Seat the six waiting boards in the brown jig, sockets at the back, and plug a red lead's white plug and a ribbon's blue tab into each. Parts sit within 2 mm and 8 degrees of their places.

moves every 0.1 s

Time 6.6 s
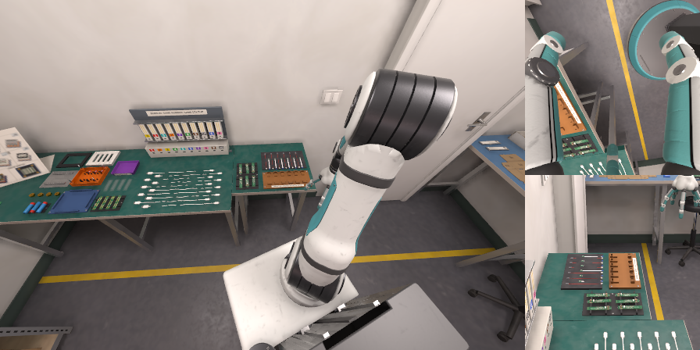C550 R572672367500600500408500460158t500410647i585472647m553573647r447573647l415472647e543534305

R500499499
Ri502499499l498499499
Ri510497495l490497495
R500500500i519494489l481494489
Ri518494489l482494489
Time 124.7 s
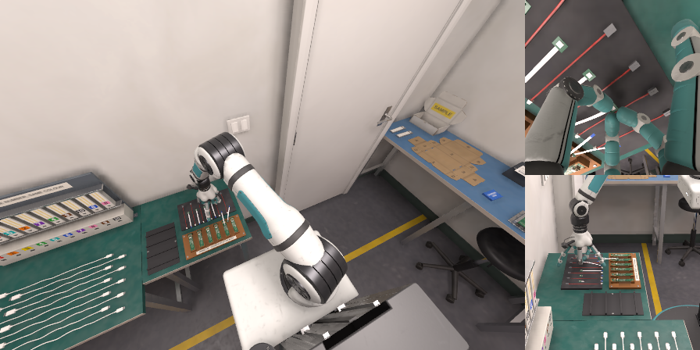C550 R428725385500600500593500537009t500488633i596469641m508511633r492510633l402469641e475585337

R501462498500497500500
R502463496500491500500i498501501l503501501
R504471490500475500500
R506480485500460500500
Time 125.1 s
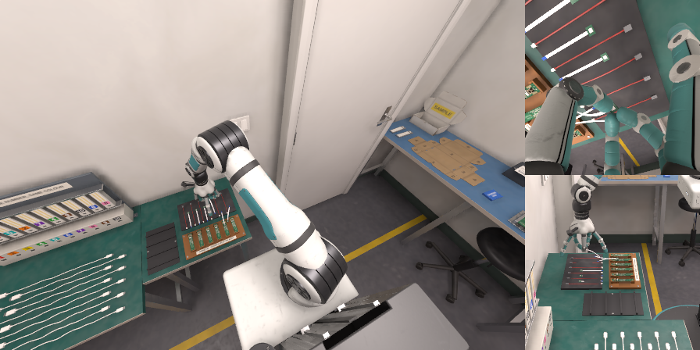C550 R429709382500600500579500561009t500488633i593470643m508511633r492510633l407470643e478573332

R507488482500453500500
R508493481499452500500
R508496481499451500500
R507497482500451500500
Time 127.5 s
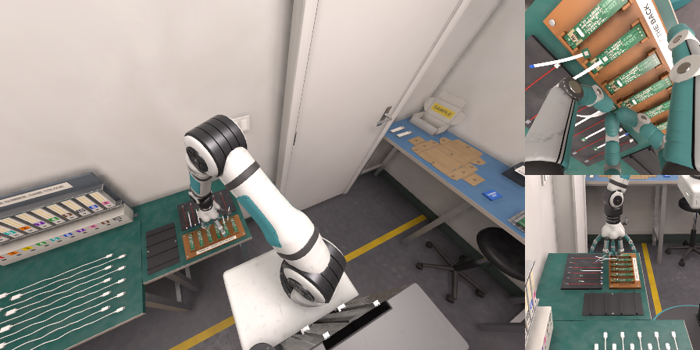C550 R439714352500600500408500460009t500488633i593470643m508511633r492510633l407470643e478562321

hold
hold
R502507497
R503515495
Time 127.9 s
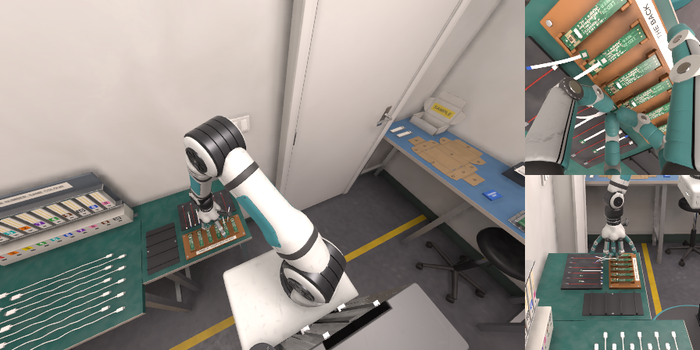C550 R439717351500600500408500460009t500488633i593470643m508511633r492510633l407470643e477563321

R504517493
R504515493
R505513493
R504511493
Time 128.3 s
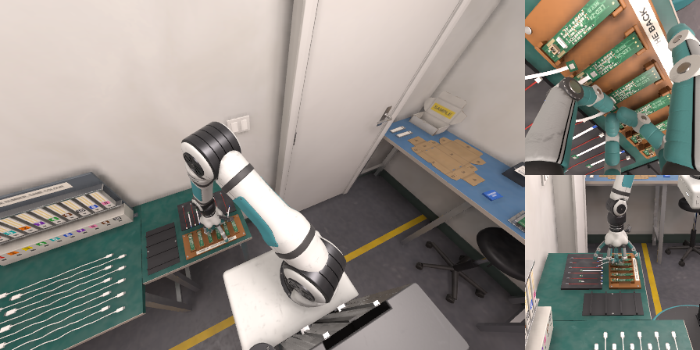C550 R441723349500600500408500460009t500488633i593470643m508511633r492510633l407470643e474567323

R503508495
R502506497
hold
R501500500
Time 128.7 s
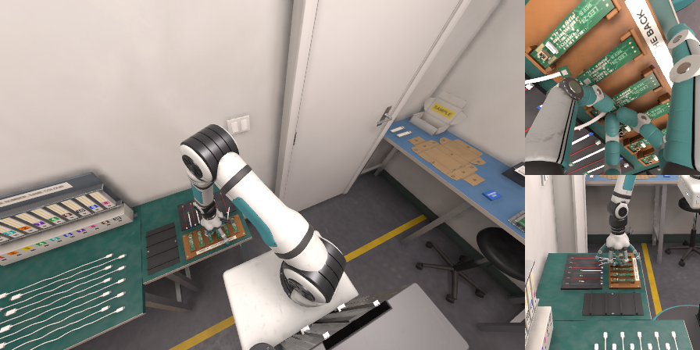C550 R441726347500600500408500460009t500488633i593470643m508511633r492510633l407470643e473569323

hold
hold
hold
hold
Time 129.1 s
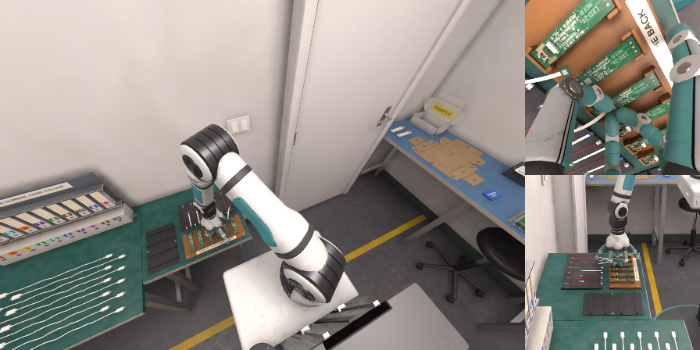C550 R441726348500600500408500460009t500488633i593470643m508511633r492510633l407470643e473569323

Rt500504497r503497497
Rt500502499m499498499r501499499
Rt500499500m500501500r500501500
hold
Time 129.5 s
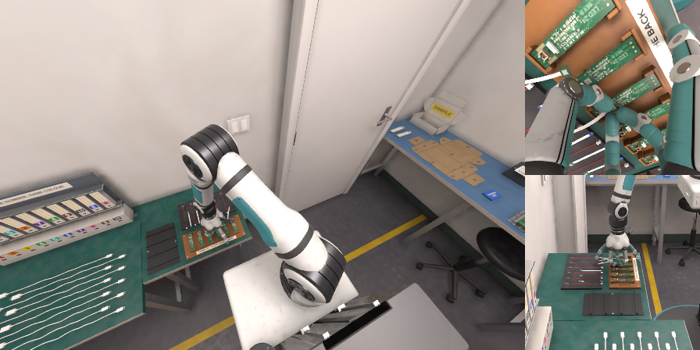C550 R441726348500600500408500460010t500487633i593470643m508511633r492510633l407470643e473569323

Rm501501500r499501500
Rt500496500i508497495m502503500r498503500l492497495
Ri513496492l489496493
Rt500497499i513496491m502502499l485495490
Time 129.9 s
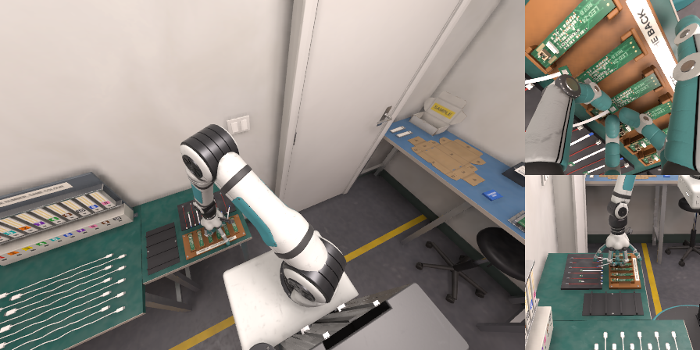C550 R441726348500600500408500460016t500484633i602467638m509513633r491513633l399467638e473569323

Ri512496491l489496492
Ri508497493r499501499l491497494
Ri505498495
Rl497499497
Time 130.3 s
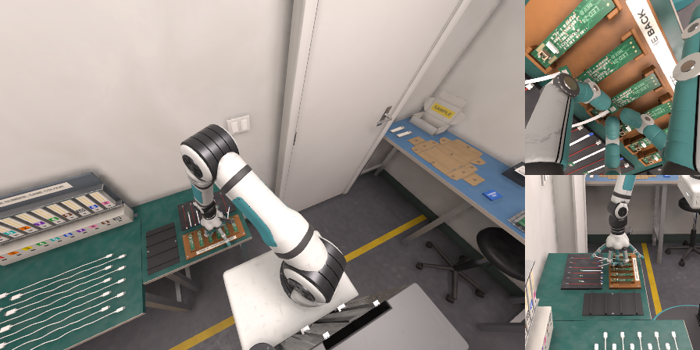C550 R441726348500600500408500460018t500483632i609464632m510514632r490514632l389464630e473569323

hold
Ri502500498
hold
R501498499i505499495l499500500
R501493499
R501486500
